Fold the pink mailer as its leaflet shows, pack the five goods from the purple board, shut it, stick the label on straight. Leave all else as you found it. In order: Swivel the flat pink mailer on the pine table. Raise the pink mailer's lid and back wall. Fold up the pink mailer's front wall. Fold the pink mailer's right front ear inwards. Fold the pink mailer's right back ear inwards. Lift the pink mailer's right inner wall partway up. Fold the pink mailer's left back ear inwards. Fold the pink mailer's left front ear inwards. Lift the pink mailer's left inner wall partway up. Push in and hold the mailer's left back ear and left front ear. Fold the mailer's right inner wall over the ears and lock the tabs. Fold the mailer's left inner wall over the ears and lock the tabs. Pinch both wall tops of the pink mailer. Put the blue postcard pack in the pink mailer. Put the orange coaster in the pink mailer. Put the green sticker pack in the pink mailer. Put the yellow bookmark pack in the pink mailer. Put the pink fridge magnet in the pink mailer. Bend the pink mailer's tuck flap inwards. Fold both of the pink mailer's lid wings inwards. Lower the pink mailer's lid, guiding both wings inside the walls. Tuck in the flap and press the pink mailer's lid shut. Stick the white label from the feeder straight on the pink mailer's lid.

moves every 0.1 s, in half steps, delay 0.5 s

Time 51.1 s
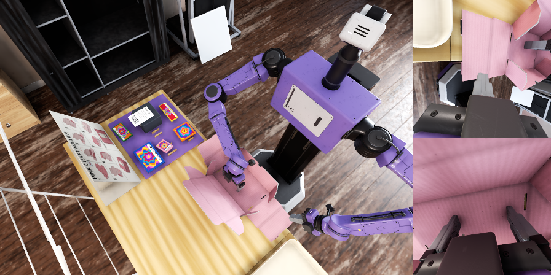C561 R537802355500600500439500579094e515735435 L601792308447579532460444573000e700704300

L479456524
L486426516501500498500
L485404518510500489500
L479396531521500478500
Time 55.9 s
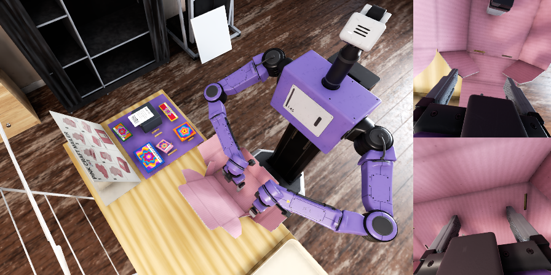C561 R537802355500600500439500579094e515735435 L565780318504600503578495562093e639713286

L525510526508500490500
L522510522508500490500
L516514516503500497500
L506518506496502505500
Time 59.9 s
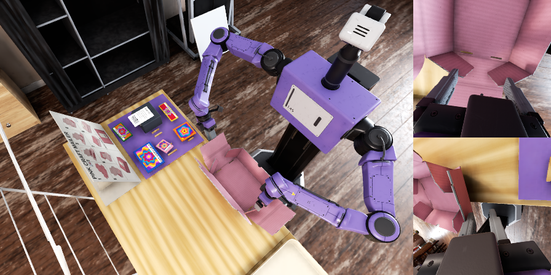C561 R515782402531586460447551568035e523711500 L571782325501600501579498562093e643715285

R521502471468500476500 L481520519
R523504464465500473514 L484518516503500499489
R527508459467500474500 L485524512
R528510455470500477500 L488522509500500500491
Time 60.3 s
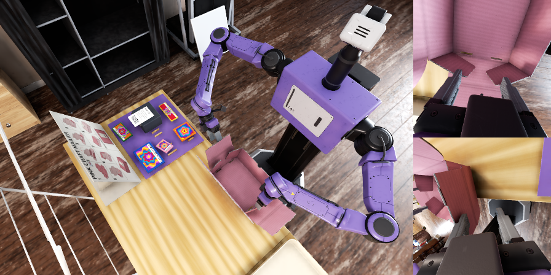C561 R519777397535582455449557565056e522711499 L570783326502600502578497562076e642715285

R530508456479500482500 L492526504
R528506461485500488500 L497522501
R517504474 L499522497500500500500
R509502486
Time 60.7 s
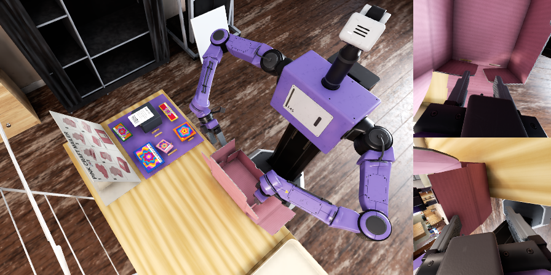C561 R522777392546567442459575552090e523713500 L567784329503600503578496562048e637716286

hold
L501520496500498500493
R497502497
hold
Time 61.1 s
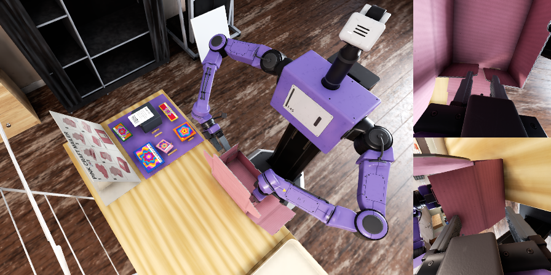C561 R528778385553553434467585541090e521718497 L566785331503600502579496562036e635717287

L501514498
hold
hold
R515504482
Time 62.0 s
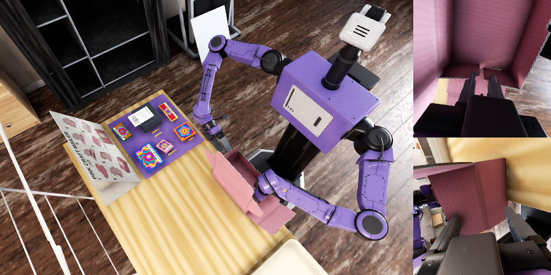C561 R528778384553553433467585541090e521719496 L566786331502600502578497562026e636717287

R513536481532498524500
R508532488544500532490
R503528492548500538500e472496448
R499528497550500539480e474504440
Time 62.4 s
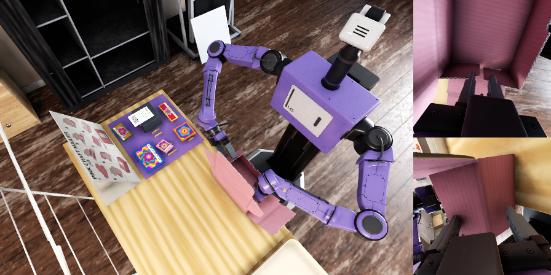C561 R535781377552553433467585542093e520724492 L566786331502600502578497562027e636717287

R496528501548500538500
R495526502548500538490 L503514497501500498500
R492524506550500539487
R491522507550500539490
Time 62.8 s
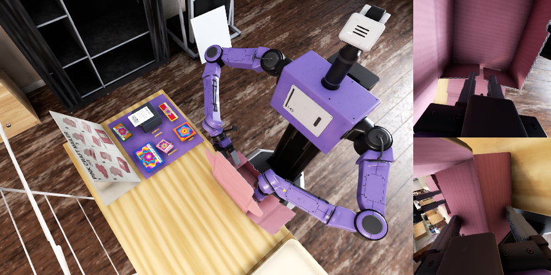C561 R537787374543572445456570557085e516725486 L566786331502600502578497562027e635717287

R488522509552500539487e481496396
R488522509550500539500e488494390
R488518509545500535500e495494401
R490510511537500528495e499492419
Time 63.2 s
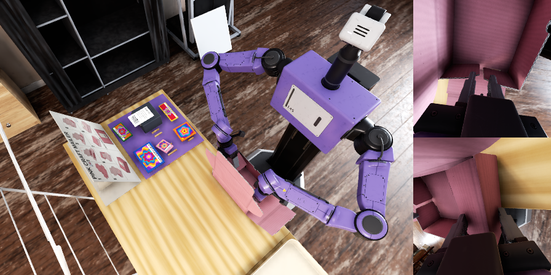C561 R537792375524592469443539573060e512725475 L566786331502600502578497562027e635717287

R490504511525500519500e499488449
R490502509515500512490e498492474
R491502507507500505494
R490502509504500501490
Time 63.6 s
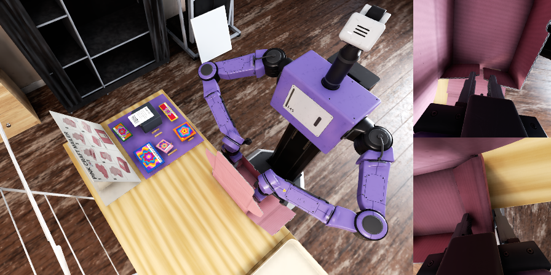C561 R535795376501600499439502579047e508724457 L566786331502600502579497562027e635717287

R490500511502500501490
R490500511502500501483
R490502509
R494502506502500501490
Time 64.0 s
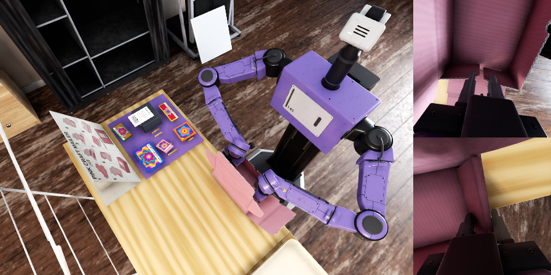C561 R534796378490599512439484578037e508723447 L566786330502600502579497562027e636717287

R494504504504500501490
R497504503504500501490
R497504501504500501490
R500504500504500501491
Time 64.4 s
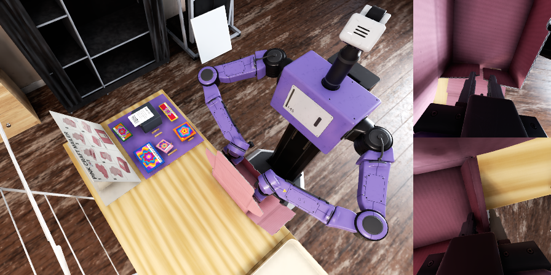C561 R533795379490599512439484578026e508722448 L566786330502600502578497562026e636717287

R500504500504500501491
R500504500506500502491
hold
hold
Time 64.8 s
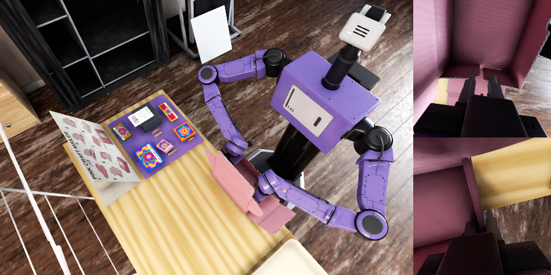C561 R532795380490599512439485578018e508722449 L566786330502600502579497562027e636717287

R497510501507500505505
R497514501
R497520501509500505500 L501514498
R497524503507500505505
R497524503507500505505
R497520501508500503505
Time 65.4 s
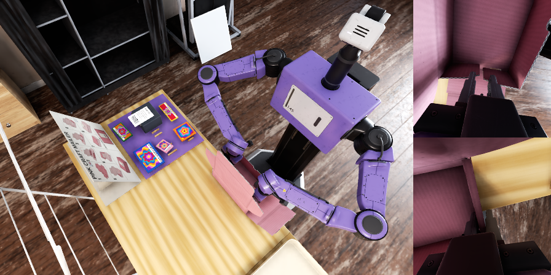C561 R532795380491599511439485578017e508722449 L566786330502600502579497562027e636717287

R497518501506500502505
hold
R499514502504500501505
L501510498
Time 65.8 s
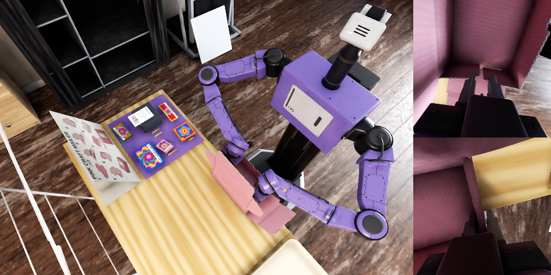C561 R532796380488598513440482578020e508722448 L566786330502600502579497562027e635717287

L501492498e504502499
L506470496503494499500
L525444477511466498500
L548430453522432497484
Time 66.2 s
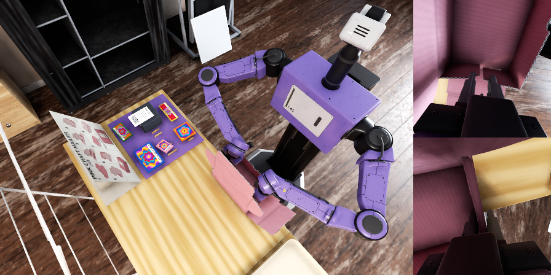C561 R532797380488598514440481577021e508722447 L566786330502600502578497562027e635717287

L573442430533408497500e640462481
L589464417535400495500e667476495
L597490411537400496500
L597506409535400495500
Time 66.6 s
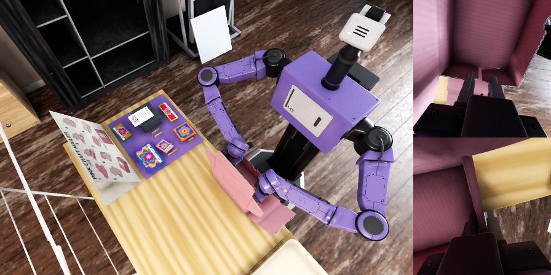C561 R532797380488598514440481577021e508722447 L566783330503600503577496564029e636717287

L595524410535400495500
L589542417535400495500
L564572438535402495500
L537594466534408495500
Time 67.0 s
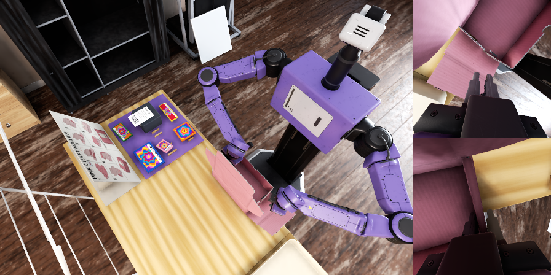C561 R532797380488598515440481577021e508722447 L579774318497598522534481592013e657710284

L500586506522436497500
L474558533511468500500
L463512546
L465478539500498500500
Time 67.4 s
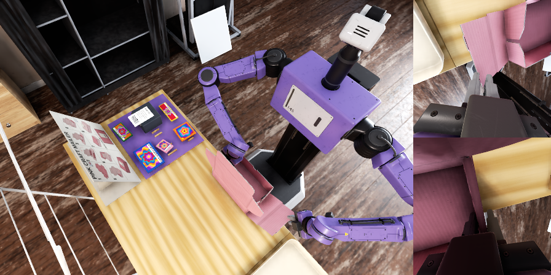C561 R532797380488598515440481577021e508722447 L596778303481591536476460588013e684707290

L465450532
L460440535500500500519
L455438533503502503500
R500510500 L455446531508502507532
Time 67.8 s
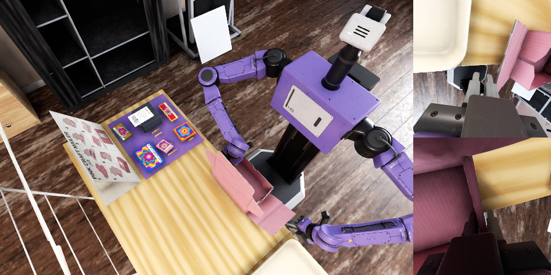C561 R532797380488598515440481577021e508722447 L596791304469587539447450568013e689707293

L457466527520502515500
L459480526532500524521
L465494528537500528500
L467502533536500530513
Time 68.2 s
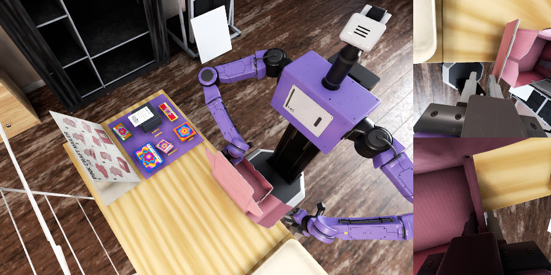C561 R532797380488598515440481578021e508722447 L591783310468586539446450568031e687707292

L466508537533500526500
L465512539532500524500e480530495
L467510539523500519500
L470506536515500512500
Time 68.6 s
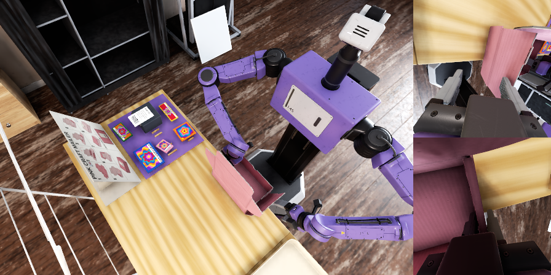C561 R532797380488598515440481578021e508722447 L583777315460577550452436560076e684707291

L479502522
L490500511
hold
hold
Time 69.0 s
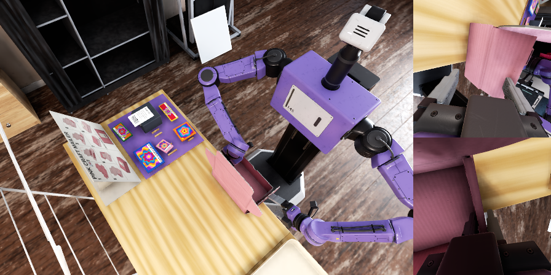C561 R532797380488598515440481578021e508722447 L577778322450558564464418546089e682710290

hold
hold
L481504517
L467510533
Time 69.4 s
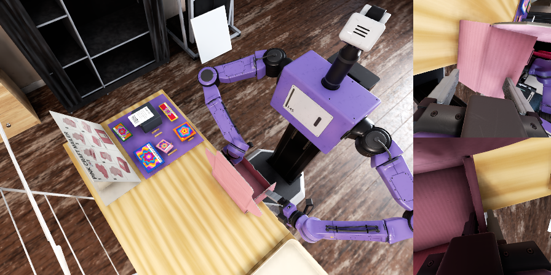C561 R532797380488598515440481578021e508722447 L574778326448553566467415542089e679714289

L457520544
L460528543498500499504
L469534534491500495500
L478538526482500485500
L488536517469500474500
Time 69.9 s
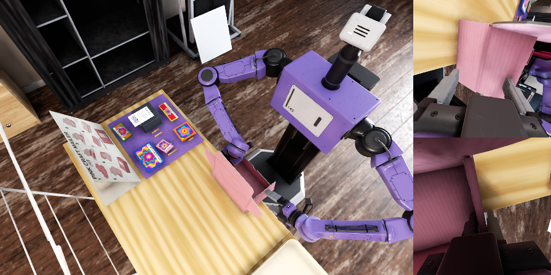C561 R532797380488598515440481578021e508722447 L573778328447553566467415542089e679714289

L492534510459500467490e439476485
L495530502453500465500
L496528499451500464485
L499526496451500464500
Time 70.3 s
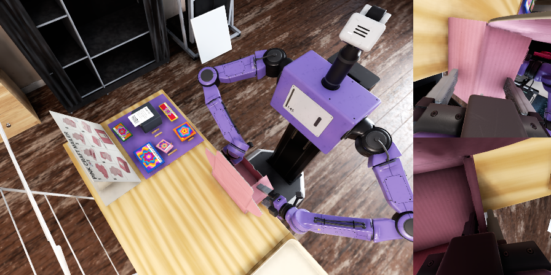C561 R532797380488598515440481578021e508722447 L567783335449556565466417544093e671717287

L500524494449500463490
L504524489450498461487e401474505
L504522489450498461490
L507522487450498461487
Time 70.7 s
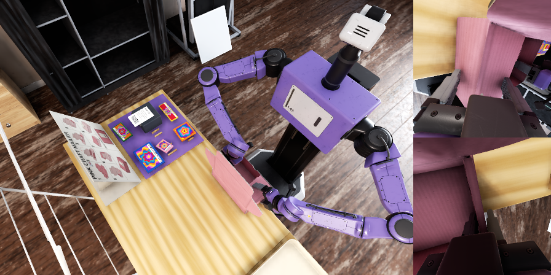C561 R532797380487598515440481578021e508722447 L566789336462578549452438562075e661714285

L507520487450500461500
L507516487455500465500
L507510486463500472496e418480535
L510506484475500481500
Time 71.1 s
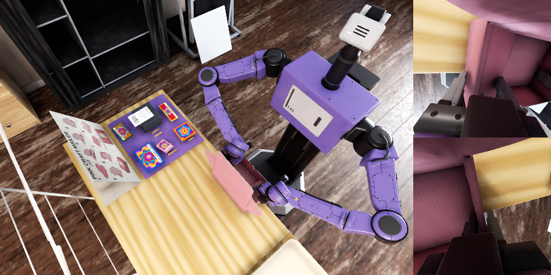C561 R532797380488598515440481578021e508722447 L566793336482596523441471575055e645708284

L507502487487500489490
L506502489495500496490
L505502491499500497490
L508500490
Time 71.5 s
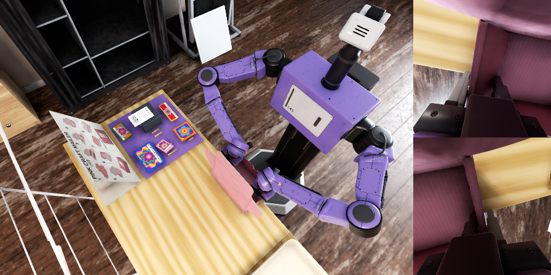C561 R532797380488598514440481578021e508722447 L567796334504600494438507578045e625703289

L508500488497500497490
L508500490497500497490
L505500491497500497490
L503502492497500497490
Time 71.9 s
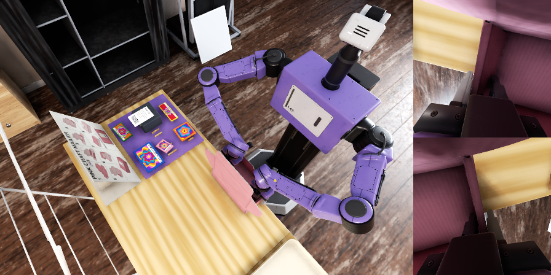C561 R532797380488598515440481578021e508722447 L569796332509599487439516578036e619701292

L502502494497500497490
L501504496497500497490
L499504497497500497490
L498504499497500497491
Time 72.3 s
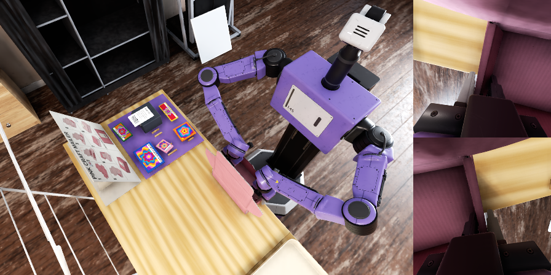C561 R532797380488598514440481578021e508722447 L570796331509599487439515578027e621701291

L498504499497500497491
L498504499497498497491
hold
hold
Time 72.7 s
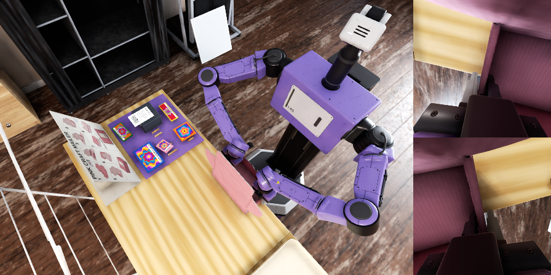C561 R532797380488598514440481578021e508722447 L570795330509599487439515578018e622701290

L498508499494500494505
L499514497492500493500
L499518497492500493500
L499522497494500494505
L501522498496500494505
L501520498496500494505
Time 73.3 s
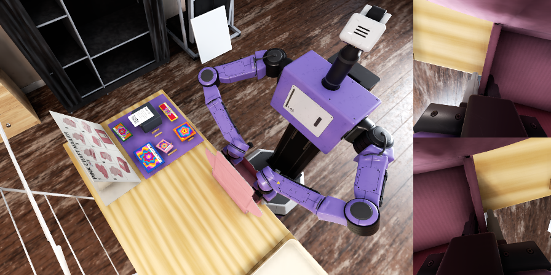C561 R532797380488598515440481578021e508722447 L570795330508599488439515578017e622701290

L500516500497498497505
L500514500497498497505
hold
R499508502 L500510500
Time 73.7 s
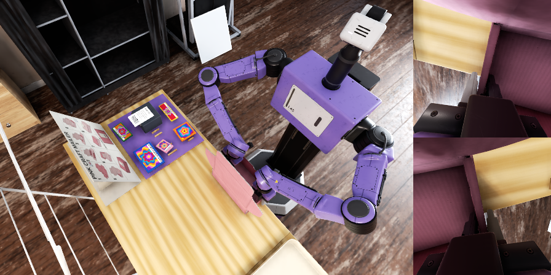C561 R532797380488598515440481578021e508722447 L570796330510598485440519578021e620700291

R500502500502500501500 L498502499498500499500e500506500
R497494497500500500500 L496496499500500500500
R481492487500496500500e501502498 L487492495499496502500
R462490476500490500500e502502494 L476490490498490499500
R440494464502486501500e503504484 L463492485498486499500
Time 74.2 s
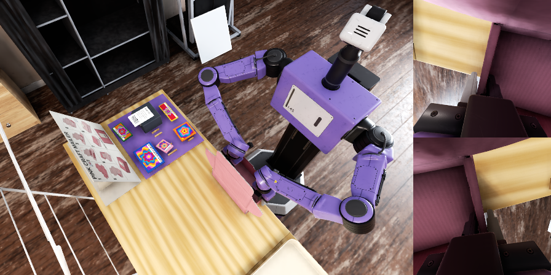C561 R532797380488598515440481578021e508722447 L570797330511598484439519577021e619701292

R425498455502482501500 L452496481498482499500
R414500449501480503500 L446500479498480499500
R411500446501478503500e506504466 L444500478496478499500
R411500446501478503500e507506462 L443500480496478499500
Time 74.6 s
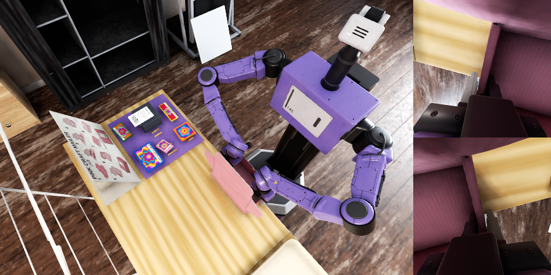C561 R530796379488598513439482577020e508722448 L569796329510598485438518577021e620701291

R415500447501480503500e509508461 L445498481496478499500
R427500453501482504500 L452498485498482499500
R445500464501486504500 L464498487498486499500
R467504478 L479506493
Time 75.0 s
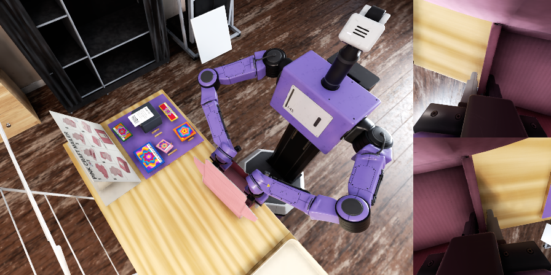C561 R517796371488598512431483570020e508722445 L561796326512598486430518570021e617701293

R487508489501496504525 L491510497498496499525
hold
hold
L502502501
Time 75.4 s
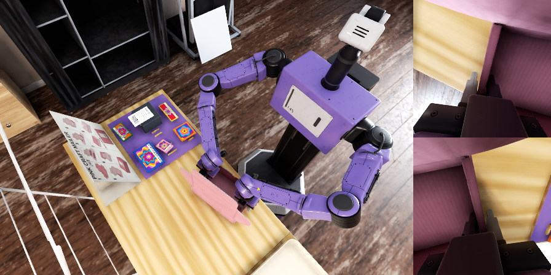C561 R502796362487599511423483561020e509724439 L551796322514598488422518560020e611702296

Le500506500
hold
hold
hold
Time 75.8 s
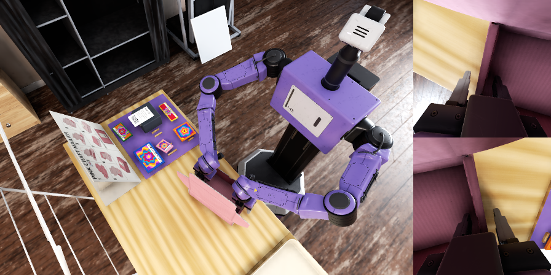C561 R500797360485598510421482559045e510724436 L549797322514598488421518558045e609703298

hold
R500502500
hold
L502498501
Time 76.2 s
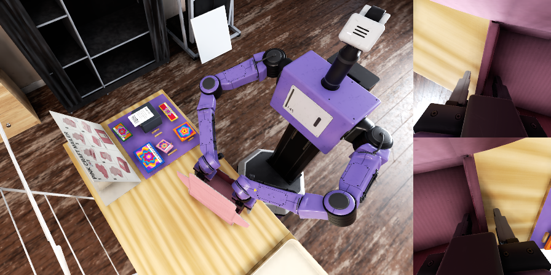C561 R500797360484598510422481559045e510724436 L550797322514598487421519558045e609704298

hold
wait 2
R503476497496500494500 L499476504504500506500
R508452494491500488500e492486518 L497452508509500512500
R509432493489500483500e490480524 L497434509512500515500
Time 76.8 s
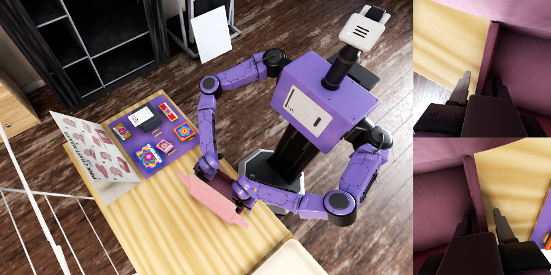C561 R500797360484598510422481559045e510724436 L550797322514598487421519558045e609704298

R512430496489500483500e490480524 L499432510514500515500e543474473
R507430498489500483500e489476526 L501432509514500515500e547478474
R504436501489500483500e489478526 L501436504514500515500e545480475
R502456501 L503456503e533484484
hold
